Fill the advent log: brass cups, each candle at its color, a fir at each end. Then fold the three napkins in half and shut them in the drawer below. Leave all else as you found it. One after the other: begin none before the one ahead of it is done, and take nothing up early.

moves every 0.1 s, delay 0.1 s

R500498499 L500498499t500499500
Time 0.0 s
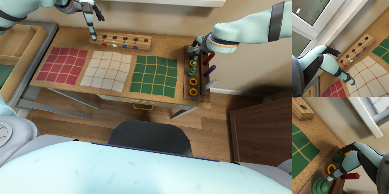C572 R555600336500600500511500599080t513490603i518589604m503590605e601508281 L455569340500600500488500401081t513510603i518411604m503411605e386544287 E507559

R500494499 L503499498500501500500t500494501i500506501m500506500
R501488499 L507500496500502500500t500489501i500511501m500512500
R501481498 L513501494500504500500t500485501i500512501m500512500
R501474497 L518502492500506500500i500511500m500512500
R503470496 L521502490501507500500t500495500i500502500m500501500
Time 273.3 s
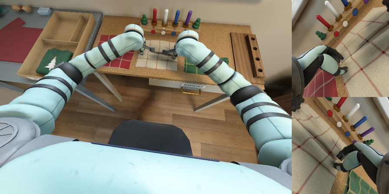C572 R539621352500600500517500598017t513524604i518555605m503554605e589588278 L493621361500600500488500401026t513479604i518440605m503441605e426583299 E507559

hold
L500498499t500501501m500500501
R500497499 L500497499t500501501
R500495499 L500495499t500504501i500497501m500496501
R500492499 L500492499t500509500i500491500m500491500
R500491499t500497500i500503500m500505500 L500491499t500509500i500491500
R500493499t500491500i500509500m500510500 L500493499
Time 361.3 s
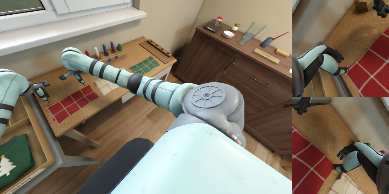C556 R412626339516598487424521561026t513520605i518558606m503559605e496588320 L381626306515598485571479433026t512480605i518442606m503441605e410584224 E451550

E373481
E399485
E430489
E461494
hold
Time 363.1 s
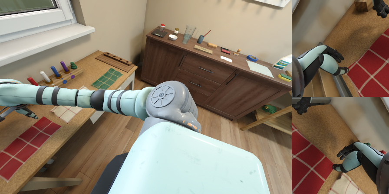C551 R391627316519598491412521544026t513520605i518558606m503559605e477590316 L368627278518598489584479450026t512480605i518442606m503441605e413585204 E438548

E654518
E646517
E628515
E603512
E572509
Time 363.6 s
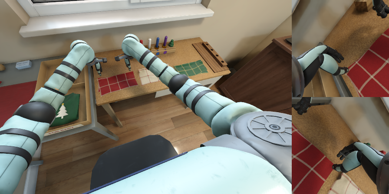C562 R489624372506598480472521594026t513520605i518558606m503559605e548587309 L446624362504598479520479404026t512480605i518442606m503441605e423582279 E485553

E541505
hold
hold
hold
hold
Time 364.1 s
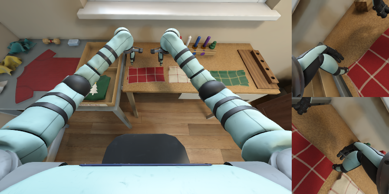C564 R525624371501598479496521598026t513520605i518558606m503559605e566586295 L480624373499598479496479402026t512480605i518442606m503441605e437581297 E500555

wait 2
B500499500
B497494500
B492487500
B487478500
B483470500
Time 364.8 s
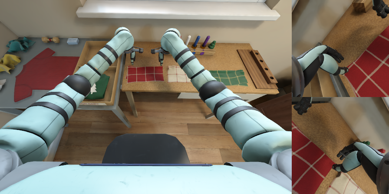C565 R526624371501598479496521598026t513520605i518558606m503559605e566586295 L481624372500598479496479402026t512480605i518442606m503441605e438581297 E500555

B480463500
B476456500
B473451500
B471447500
B469445500
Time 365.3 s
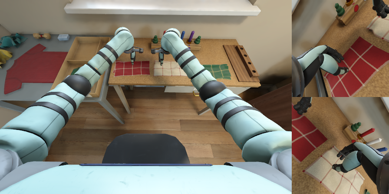C564 R525624371501598479496521598026t513520605i518558606m503559605e563586296 L481624372499598479496479402026t512480605i518442606m503441605e435581299 E500555

B467443500
B467441500
B468442500
B469444500
B471447500
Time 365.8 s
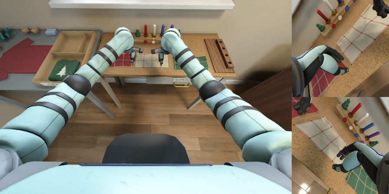C564 R525624371501598479496521598026t513520605i518558606m503559605e562586297 L480624373499598479496479402026t512480605i518442606m503441605e434581299 E500555

B473452500
B476458500
B480464500
B484471500
B488478500
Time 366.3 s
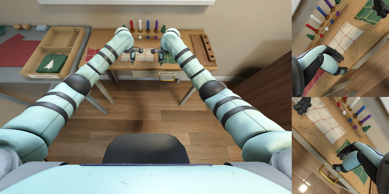C564 R524624372501598480496520598026t513520605i518558606m503559605e563586297 L480624373499598479496479402026t512480605i518442606m503441605e435581299 E500555

B493486500
hold
hold
hold
hold
